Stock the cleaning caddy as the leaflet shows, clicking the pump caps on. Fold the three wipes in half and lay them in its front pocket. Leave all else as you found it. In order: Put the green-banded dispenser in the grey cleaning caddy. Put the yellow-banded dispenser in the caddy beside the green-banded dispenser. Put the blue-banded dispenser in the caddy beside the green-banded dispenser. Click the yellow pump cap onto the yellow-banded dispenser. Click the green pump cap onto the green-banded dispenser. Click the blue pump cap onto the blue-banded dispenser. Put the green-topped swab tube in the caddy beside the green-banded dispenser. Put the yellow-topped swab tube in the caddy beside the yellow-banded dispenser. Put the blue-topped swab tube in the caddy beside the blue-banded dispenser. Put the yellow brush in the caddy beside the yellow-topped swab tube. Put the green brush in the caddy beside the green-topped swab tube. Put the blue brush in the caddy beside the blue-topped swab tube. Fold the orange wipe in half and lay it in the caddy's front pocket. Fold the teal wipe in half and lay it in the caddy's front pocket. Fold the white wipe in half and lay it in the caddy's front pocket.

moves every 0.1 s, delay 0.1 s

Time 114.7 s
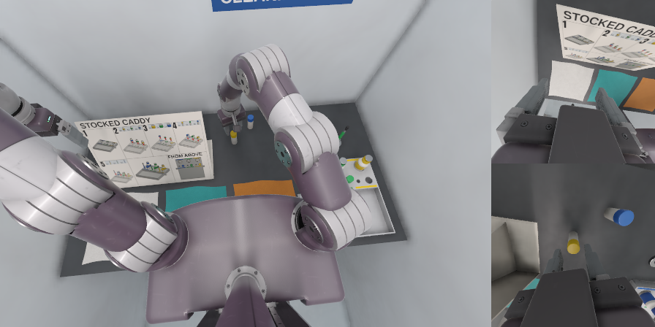C566 R487693373500600500591500542044e508580333 L374633322500600500599500510094e420538284 E494566

R501517499
R501518499
R501517499
R501516499
R501513499
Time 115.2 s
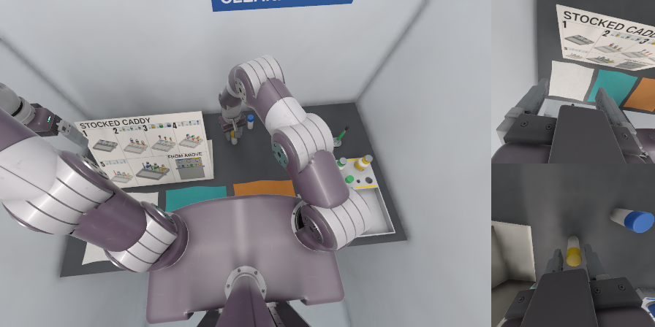C566 R487702372500600500591500542044e507588335 L374633322500600500599500510094e420538284 E494566

R501508500
R501504499
hold
hold
hold
R501499499500500500470
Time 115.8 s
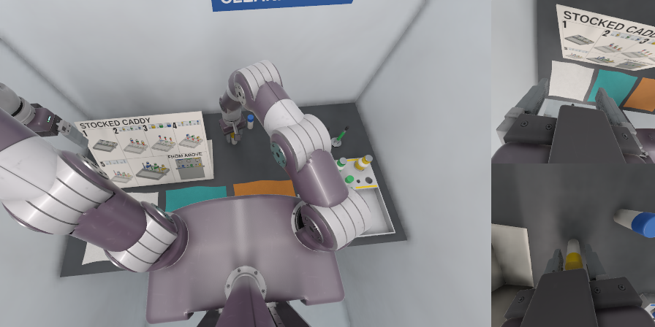C566 R487706372500600500591500542044e506592336 L374633322500600500599500510094e420538284 E494566

hold
hold
hold
hold
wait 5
R501491499
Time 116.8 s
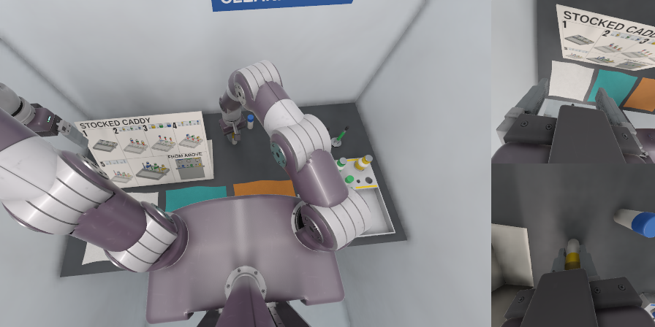C566 R487706372500600500591500542026e506592336 L374633322500600500599500510094e420538284 E494566

R502483499
R503475498
R504468497
R509466495
R517468493
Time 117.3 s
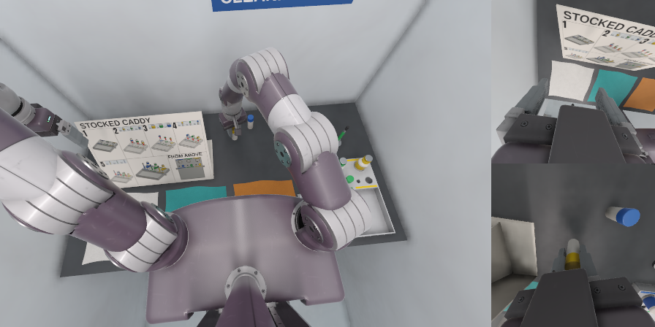C566 R488694372500600501591500542026e508582334 L374633322500600500599500510094e420538284 E494566

R528475490
R538482487
R542485486
R543486485
R543486485
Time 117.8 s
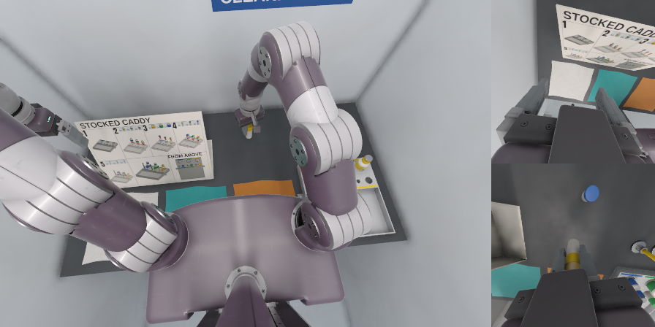C566 R505682366499600501591500542026e518567330 L374633322500600500599500510094e419538284 E494566

R543486485
R542486485
R542487485
R543487486
R543487485
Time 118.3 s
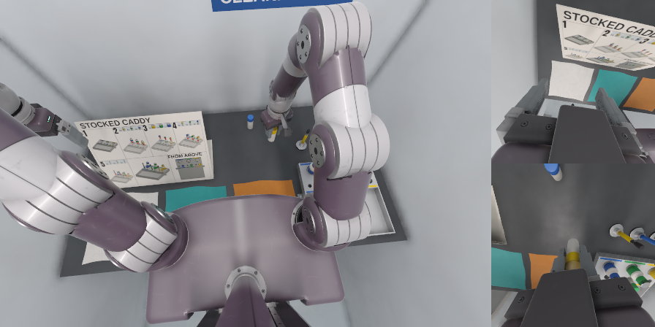C566 R528675358499600501591500542026e532557325 L373633322500600500599500510094e419539284 E494566

R543489485
R543493484
R544496484
R544499484
R544500483
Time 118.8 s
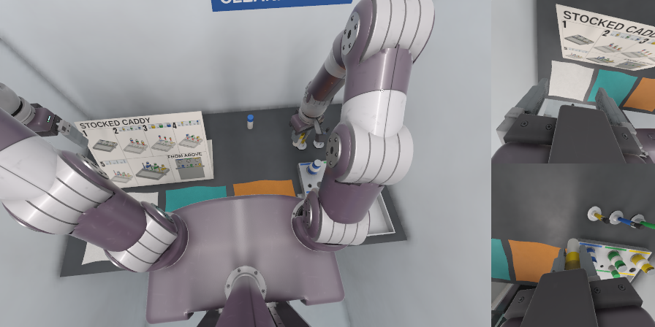C566 R551671350499600501591500542026e546551320 L373633322500600500599500510094e419539285 E494566

R544500483
R544500483
R544500483
R544500483
R544501484
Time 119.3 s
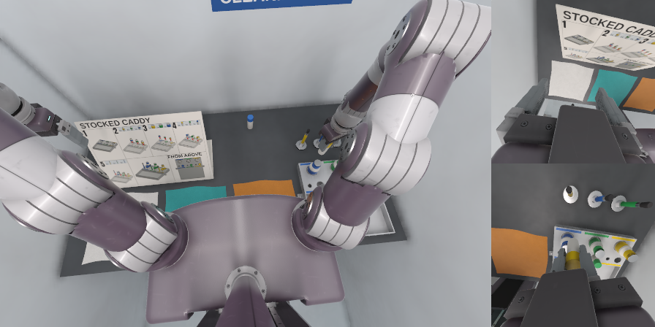C566 R574671341499600501591500542026e561550315 L373633322500600500599500510094e419539285 E494566

R544501484
R544500483
R544500483
R544500483
R543500483500500500500
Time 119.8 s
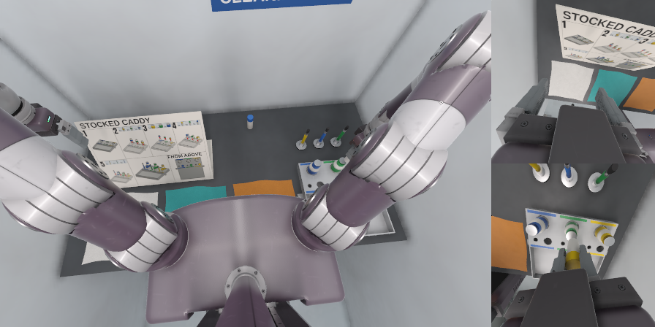C566 R597672332499600500591500542026e575552309 L373633322500600500599500510094e419539285 E494566

R543500484
R542503484
R539508485
R532519488
R524531490
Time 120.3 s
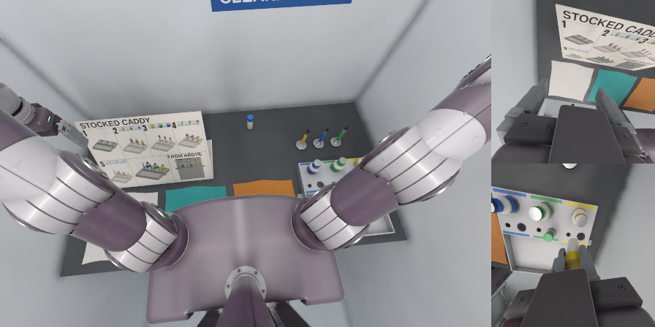C566 R619674324499600500591501542026e588556303 L373633322500600500599500510094e419539285 E494566

R515535493500500498500
R509533496
R505526498
R502518498
R500509499
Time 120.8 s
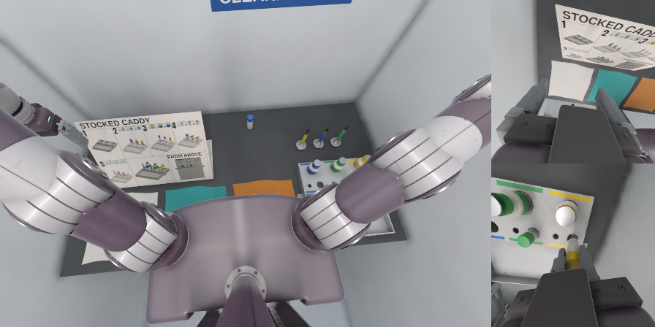C566 R625691322500600500591500542026e598570305 L373633322500600500599500510094e418539285 E494566

hold
hold
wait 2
R500500499
R499500499
hold
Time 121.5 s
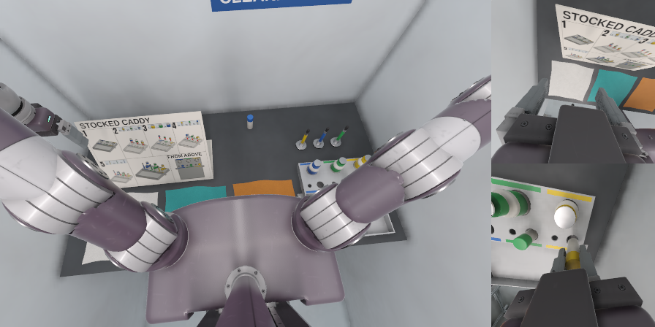C566 R625693322500600500591500542026e599572306 L373633322500600500599500510094e419539285 E494566

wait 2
R499500499
R499502498
R499504498
R500505498
R500505499
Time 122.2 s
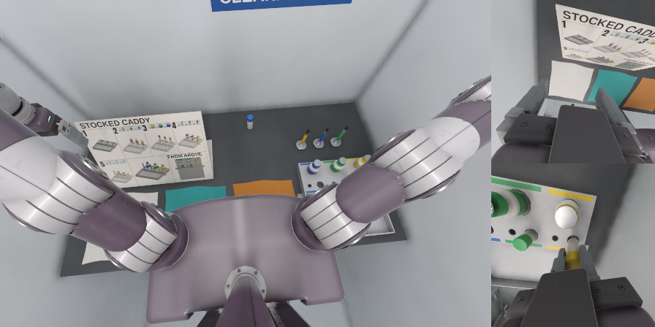C566 R625694321500600500591500542026e600573306 L373633322500600500599500510094e419539285 E494566

R499504499
R499504499
R500504499
R500504499
R500505499
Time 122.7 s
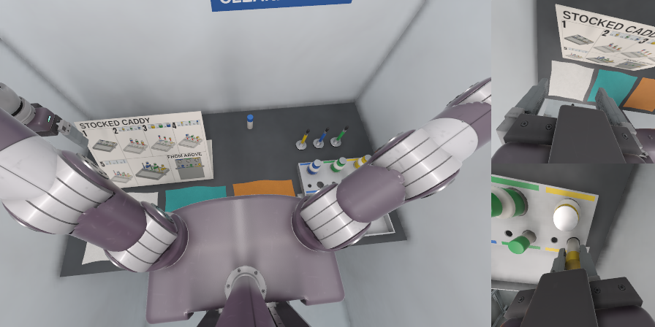C566 R624697321500600500591500542026e601575306 L373633322500600500599500510094e419539285 E494566

R500505499
R500504499
R499504499
R499504499
R500504499
